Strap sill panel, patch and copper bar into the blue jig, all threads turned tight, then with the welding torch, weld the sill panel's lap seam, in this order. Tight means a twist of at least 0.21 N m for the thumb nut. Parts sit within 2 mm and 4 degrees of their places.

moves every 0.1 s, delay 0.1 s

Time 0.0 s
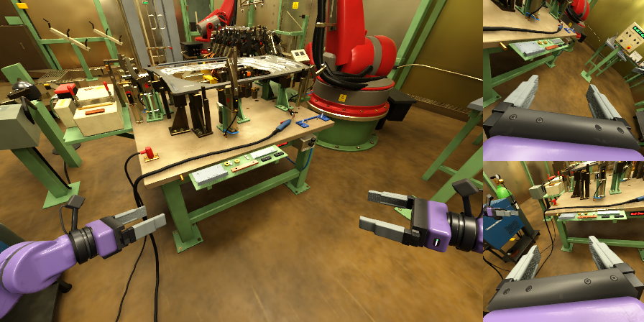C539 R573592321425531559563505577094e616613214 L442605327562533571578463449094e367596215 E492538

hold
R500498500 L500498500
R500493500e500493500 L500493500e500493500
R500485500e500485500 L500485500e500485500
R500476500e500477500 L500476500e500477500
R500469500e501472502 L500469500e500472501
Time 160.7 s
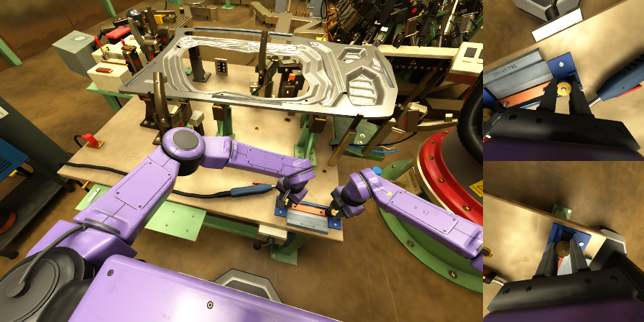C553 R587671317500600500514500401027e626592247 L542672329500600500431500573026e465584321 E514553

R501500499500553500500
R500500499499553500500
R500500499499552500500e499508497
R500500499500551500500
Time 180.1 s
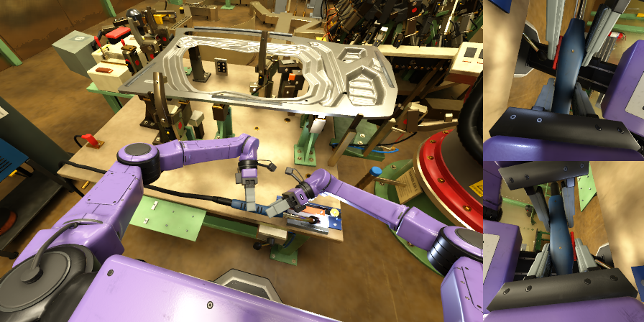C553 R519651310411522459499588548045e609603268 L507649311504546411503411455035e434597322 E514553

R497499501 L497498501
R497499501 L497498501
R497499501 L497498501
R497500500 L497498500
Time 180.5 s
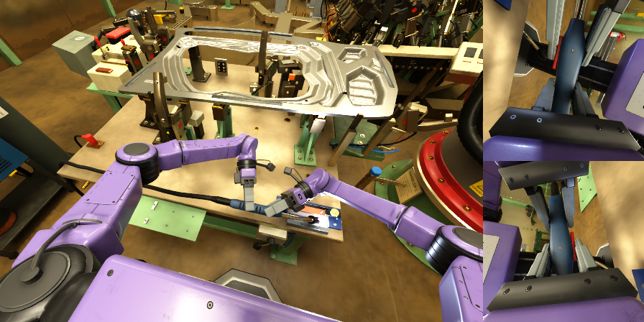C553 R518651310411522459499588548045e608603269 L505649312504546411503411455035e434597322 E514553

R497500500 L497498500
R497500500 L497498500
R497500500 L497498500
R497500500 L497498501
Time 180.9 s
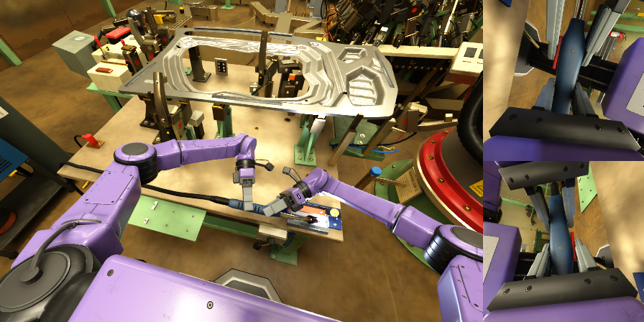C553 R517651310411521459499588548045e608603269 L504649312504546411503411454035e433597322 E514553

R497500501 L497498501
R497499501 L497498501
R496499500 L497498501
R496500500 L497498500
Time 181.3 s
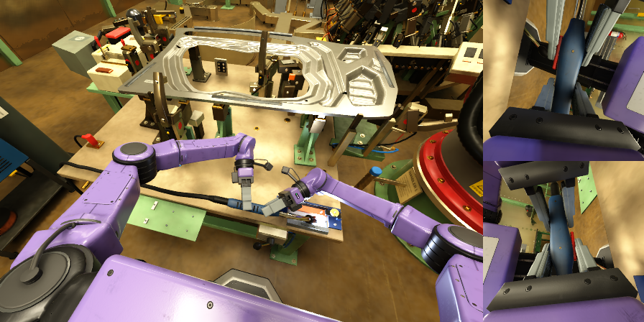C553 R516651311411521459499588548045e607603270 L503649312504546411503411455035e432597322 E514553

R496500500 L497499500
R496500500 L497499500
R496500501 L497499501
R496499501 L497498501
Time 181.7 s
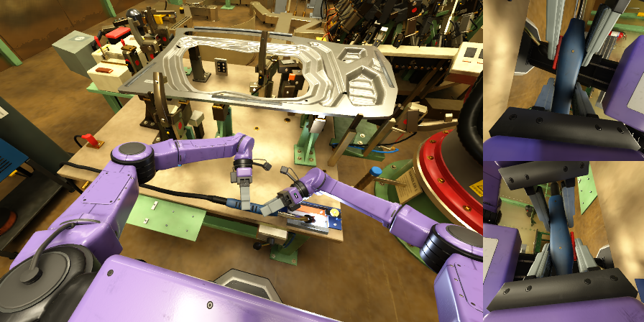C553 R515651311411521459499588548045e607604270 L502649313504546411503411455035e431597322 E514553

R496499501 L497498501
R496499500 L497498500
R496500500 L497499500
R496500500 L497499500
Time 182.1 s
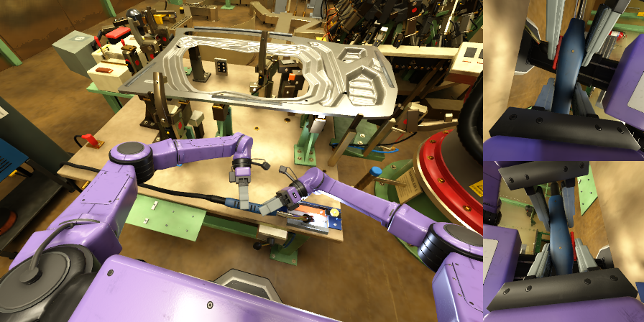C553 R514651311411522459499588548045e606604271 L501649313504546411503411455035e431596322 E514553

L497499500
R497500500 L497498500
R496500500 L497498500
R496500501 L497499501
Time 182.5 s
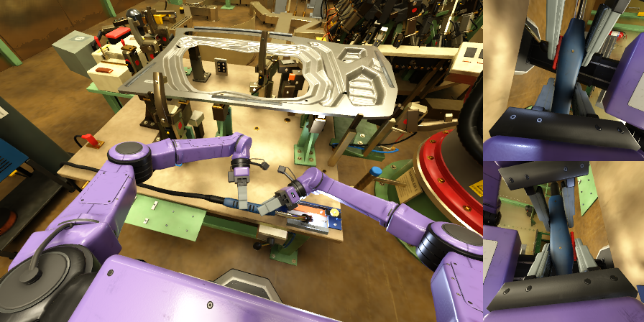C553 R513651311411521459499588548045e605604271 L500649313504546411503411454035e430596322 E514553

R496500501 L497499501
R496500501 L497499501
R496499500 L497498500
R496499500 L497498500
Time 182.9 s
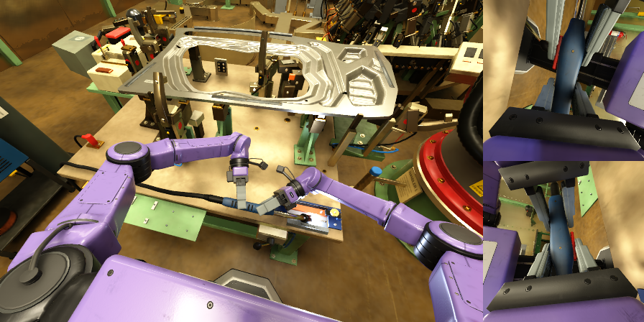C553 R512651312411521459499588548045e605604272 L499649313504546411503411455035e429596322 E514553

R496499500 L497498500
hold
hold
R499500500 L500499500
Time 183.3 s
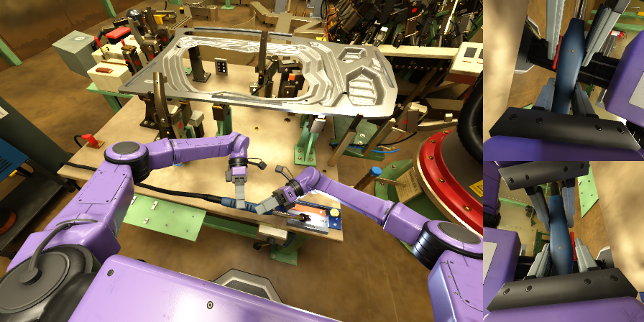C553 R511651312411521459499588548045e604604272 L498649314504545411503411455035e428596322 E514553

L500499500
hold
hold
R499500500 L499499500
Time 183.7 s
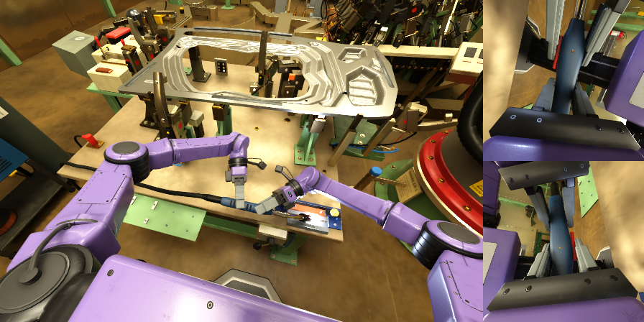C553 R511651312411521459499588548045e604604272 L498649314504546411503411455035e428596322 E514553

R498500500 L498498500
R497499500 L497498500
R496499500 L496498500
R496499500 L496498500
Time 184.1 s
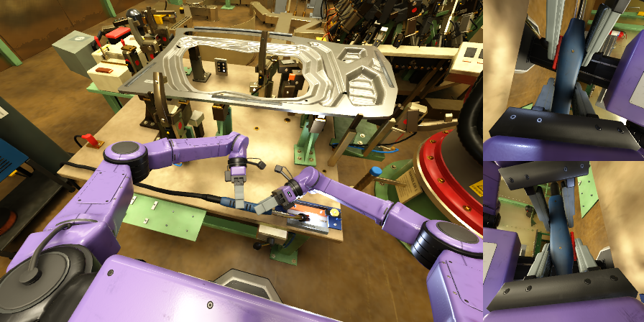C553 R510651312411521459499588548045e604604272 L497649314504546411503411455035e427595322 E514553

R496500500 L496498501
R496500501 L497498501
R496500501 L497499501
L497498501
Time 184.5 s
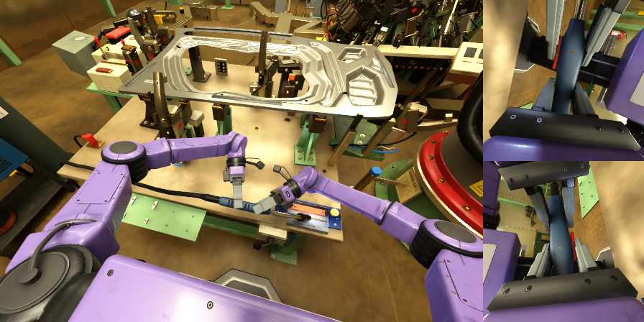C553 R509651312411521459499588548045e603605273 L496649314504546411503411455035e427595322 E514553

R496500500 L497498500
R496499500 L497498500
R496500500 L497498500
R496500501 L497498501
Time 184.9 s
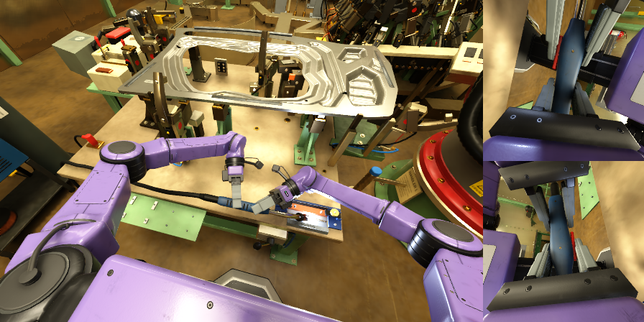C553 R508651312411521459499588548045e602605273 L495649314504546411503411454035e426595322 E514553

L497498501
R496500501 L497498501
R496500500 L497498500
R496500500 L496498500
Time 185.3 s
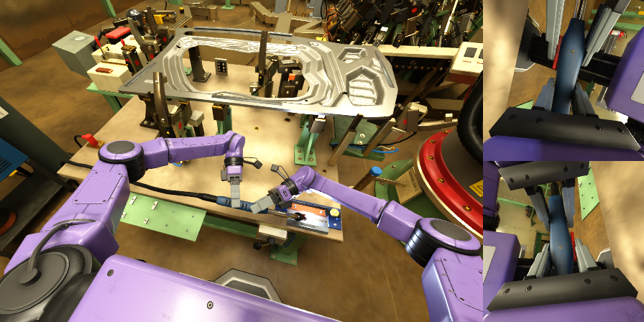C553 R507651313411521459499588548045e602605274 L494649315504546411503411454035e425595321 E514553

R496499500 L497498500
R496500500 L497498501
R496500501 L497498501
L497499501
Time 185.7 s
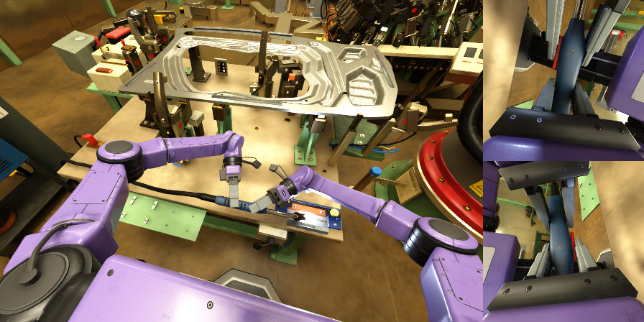C553 R506651313411521459499588548045e601605274 L493649315504546411503411455035e424594321 E514553

R496500500 L497499501
R496500500 L497498500
R496499500 L497498500
R496499501 L497498500
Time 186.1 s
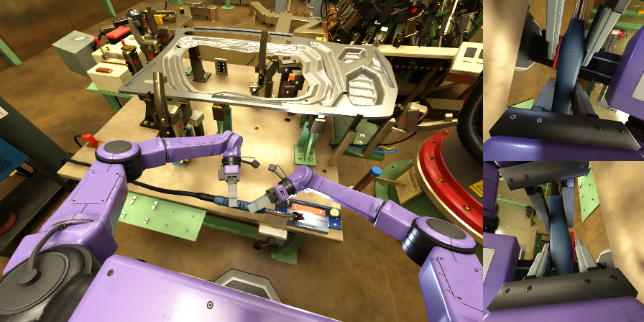C553 R505651313411521459499588548045e601605274 L492649315504546411503411455035e424594321 E514553

R496500501 L497498501
R496500501 L497499501
L497499501
R496500500 L497499500
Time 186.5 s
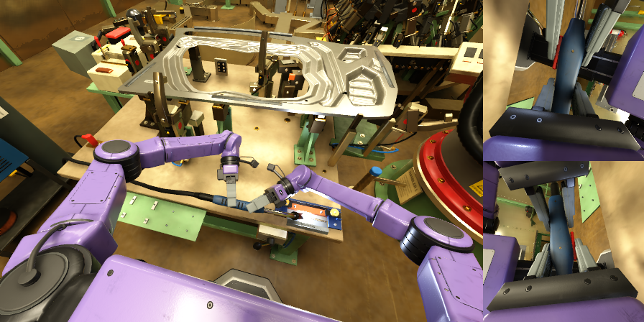C553 R504651314411521459499588548045e600606275 L491649315504546411503411455035e423594321 E514553

R496500500 L497498500
R496500500 L496498500
R496500501 L496498501
R496500501
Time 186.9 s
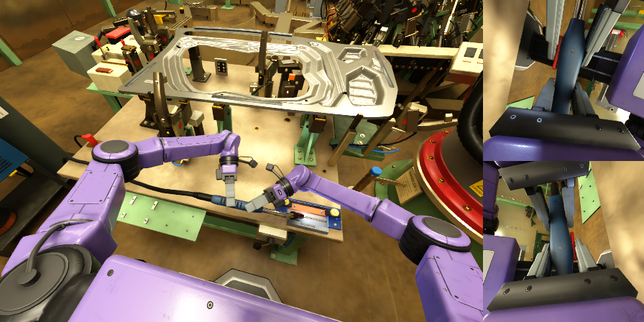C553 R503651314411521459499588548045e599606275 L490649315504546411503411454035e422594321 E514553

R497500501 L497499501
R497500500 L497498500
R496500500 L497498500
R496500500 L497498500
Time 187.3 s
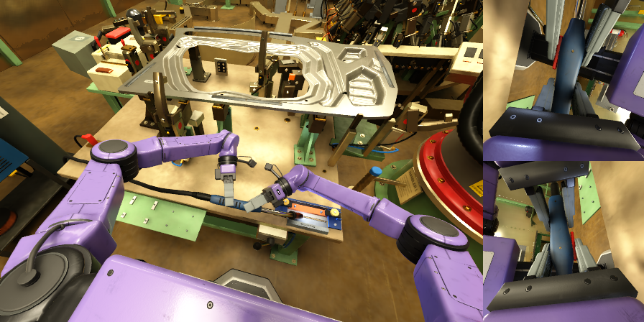C553 R502651314411521459499588548045e598606276 L489649316504546411503411455035e422593321 E514553

R496500501 L497498501
R496500501 L497498501
L497498501
R496500500 L497498500
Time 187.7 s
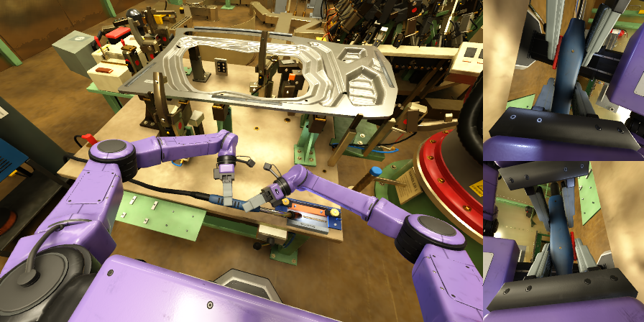C553 R501651314411521459499588548045e597606276 L488649316504546411503411454035e421593321 E514553

R496500500 L497498500
R496500500 L496498500
R496500501 L497498501
hold
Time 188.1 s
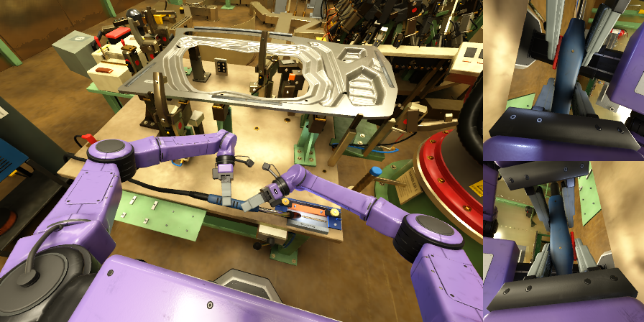C553 R499651315411521459499588548045e597606277 L487649316504546411503411454035e420593321 E514553

hold
hold
hold
R498500500 L499498500
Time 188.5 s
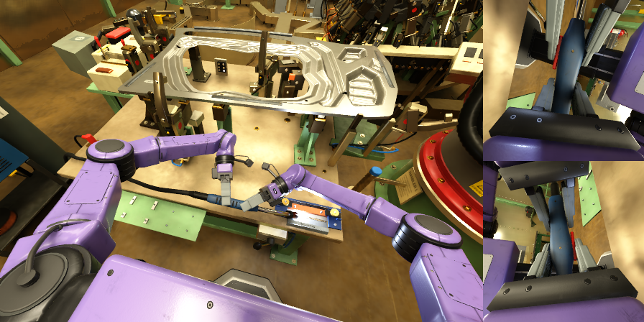C553 R499651315411521459499588548045e596606277 L486649316504546411503411454035e420593321 E514553

R497500500 L498498500
R496500500 L497498500
R496500500 L496498500
R496500500 L496498500
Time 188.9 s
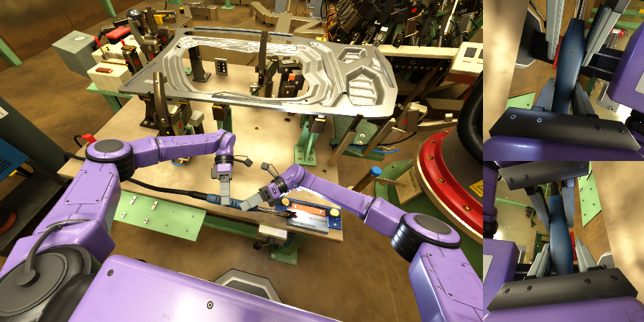C553 R499651315411521459499588548045e596607277 L486649316504546411503411455035e420592321 E514553

R496500500 L496498500
R496500501 L497498501
R496500501 L497498501
L497498501
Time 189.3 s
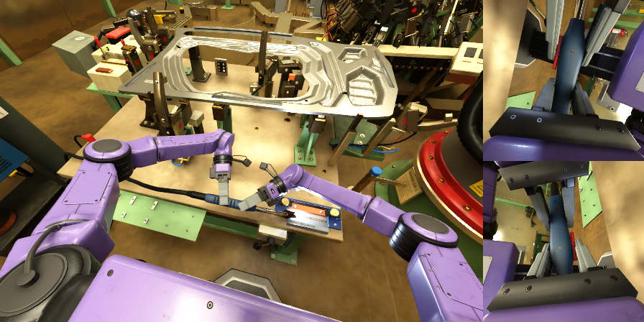C553 R497651315411521459499588548045e595607278 L484649317504546411503411455035e419592321 E514553

R496500500 L496498500
R496500500 L496498500
R496500501 L496498500
R496500501 L497498501
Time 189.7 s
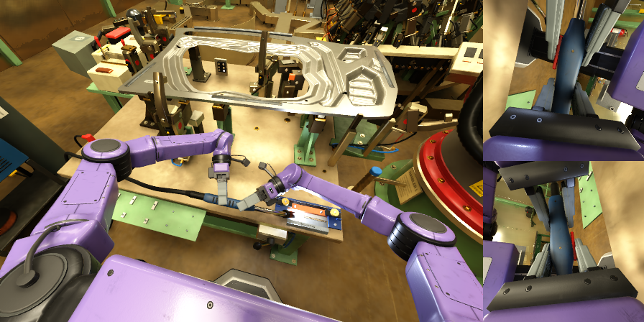C553 R496651315411521459499588548045e594607278 L483649317504546411503411454035e418592320 E514553

R497500501 L497498501
R496500501 L497498501
L497498500
R496500500 L496498500
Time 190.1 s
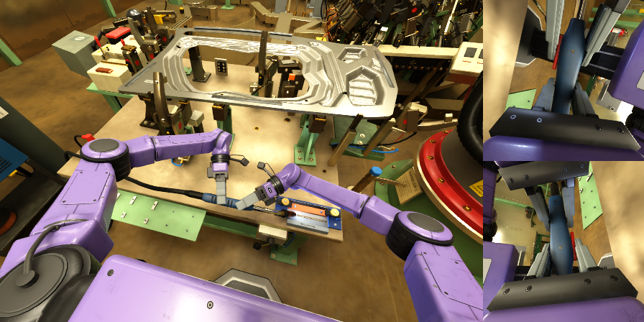C553 R495651316411521459499588548045e593607278 L482649317504546411503411454035e417591320 E514553

R496500500 L496498500
R496500501 L496498501
R497500501 L497498501
R497500501 L497498501
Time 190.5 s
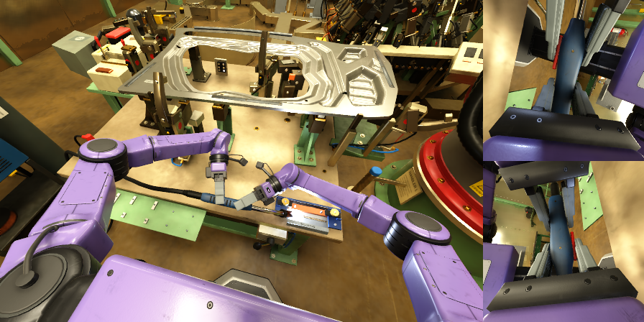C553 R494651316411521459499588548045e593607279 L481649318504546411503411454035e417591320 E514553

R497500501 L497498500
R496500500 L496498500
R496499500 L496498500
R496499501 L496498501
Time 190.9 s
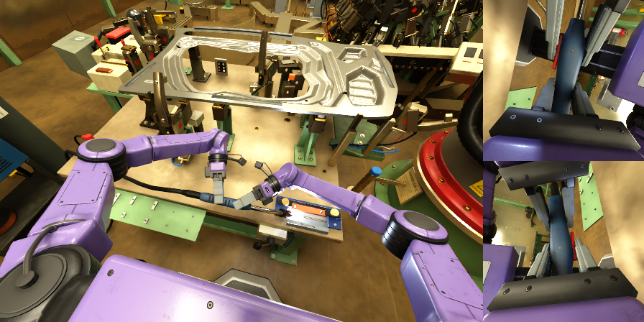C553 R493651316411521459499588548045e592607279 L480649318504546411503411454035e416591320 E514553

R496499501 L497498501
R496500501 L497498501
R496500501 L497498500
R496500500 L496498500
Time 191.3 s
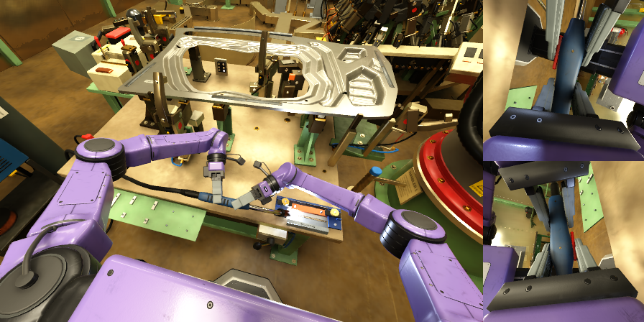C553 R492650316411521459499588548045e591607280 L479649318504546411503411455035e415591320 E514553

R496500500 L497498500
R496500501 L497498500
R497500501 L497498501
R496500501 L497498501
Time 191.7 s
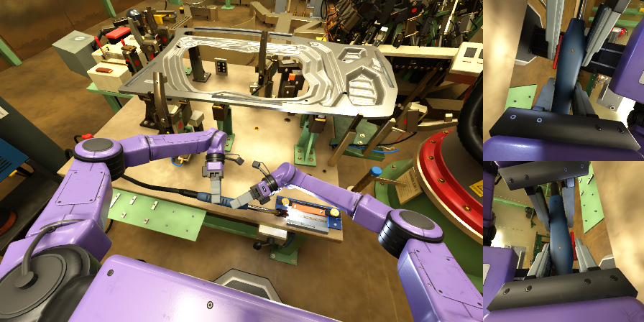C553 R491650317411521459499588548045e590608280 L478649318504546411503411455035e415590320 E514553

R496500501 L497498501
R496500501 L496498500
R496500501 L496498500
R496500501 L496498500
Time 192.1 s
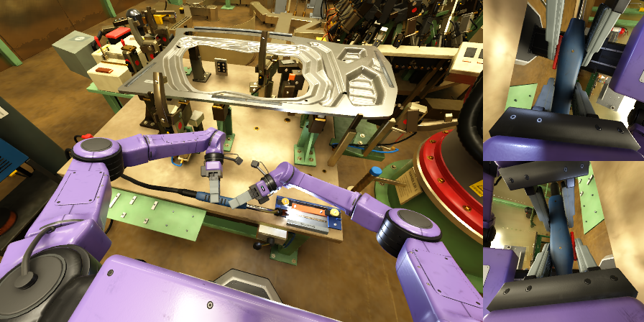C553 R489650317411522459499588548045e589607280 L477649319504545411502411455035e414590319 E514553

R496500501 L496499501
R496500501 L497499501
R496500501 L497498501
L497498500
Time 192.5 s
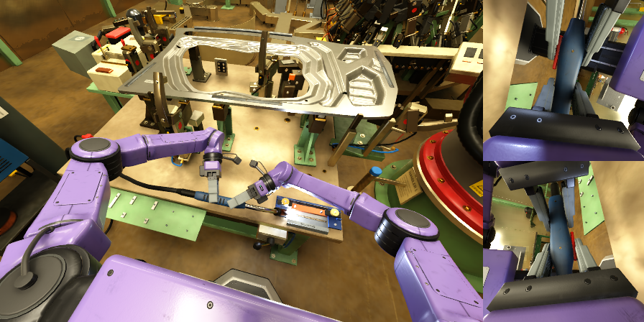C553 R489650317411522459499588548045e589608281 L476649319504545411502411455035e414590319 E514553

R496500500 L497498500
hold
R498500500500501500527
hold
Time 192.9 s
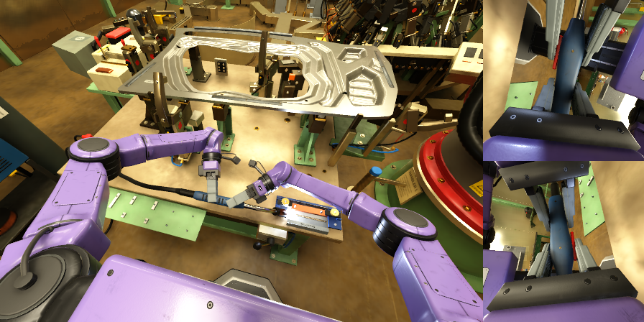C553 R488650317411522459499588548055e588608281 L475648319504545411503411455035e413589319 E514553

hold
hold
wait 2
R520495509
R540491517
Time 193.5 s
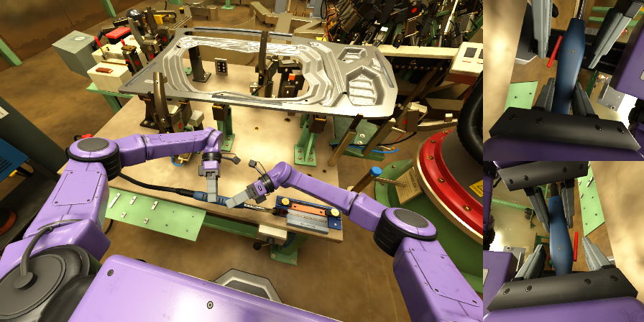C553 R488650317411522460500588548072e589608281 L475648319504546411503411454035e413589319 E514553

R557487521 L500499500499500502500
R564487518 L500496499500500501500
R567488511 L500486497503498500500
R570490503 L501475495506497498500
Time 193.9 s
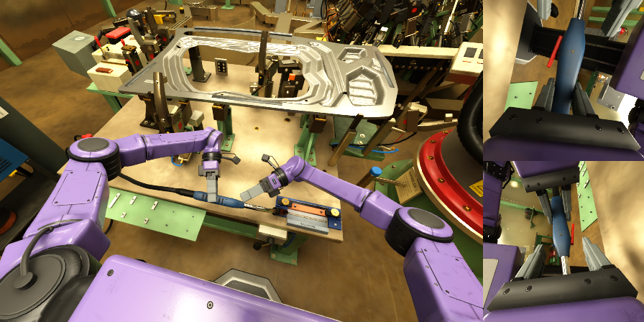C553 R502647323411522460500588548072e594604280 L475648319504546411503411454035e413589319 E514553

R571491496 L505473497510496495500
R572492492 L509479500512495494500e478496489
R572493491 L513491504516495495500
R572493492 L515502508518494496500
